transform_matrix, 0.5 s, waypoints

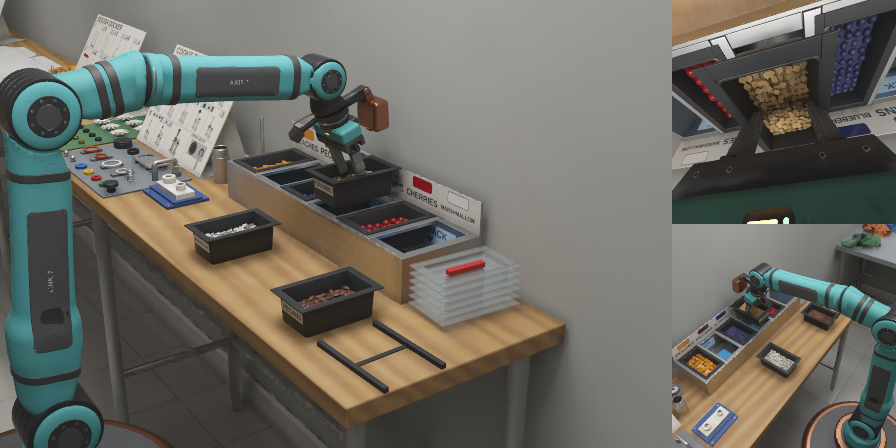R 403 571 162, 17 29 -94, -86 51 0, 63. Camera 1153 -1058 782, -40 83 -38, 90 43 -1
matrix: -0.481 -0.859 0.174 0.403 -0.808 0.512 0.292 0.571 -0.340 0.000 -0.941 0.162; gripper: 0.063

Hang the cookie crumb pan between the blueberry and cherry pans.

matrix: -0.481 -0.859 0.174 0.406 -0.808 0.512 0.292 0.574 -0.340 0.000 -0.940 0.106; gripper: 0.069
